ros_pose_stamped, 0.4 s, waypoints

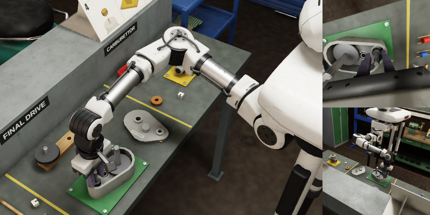R 585 357 925, 0 1 -100, -12 99 1, 28. Base. Camera 11 752 1919, 45 -53 -72, -76 -65 0
pose: {position: {x: 0.5853, y: 0.3567, z: 0.9252}, orientation: {x: 0.061, y: -0.998, z: -0.004, w: 0.002}}
gripper: {position: 0.0283}
base: {forward: 0.0000, left: 0.0000, turn_left: 0.000}

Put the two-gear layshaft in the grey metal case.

pose: {position: {x: 0.6060, y: 0.3600, z: 0.9547}, orientation: {x: 0.061, y: -0.998, z: -0.004, w: 0.002}}
base: {forward: -0.0001, left: 0.0000, turn_left: 0.000}
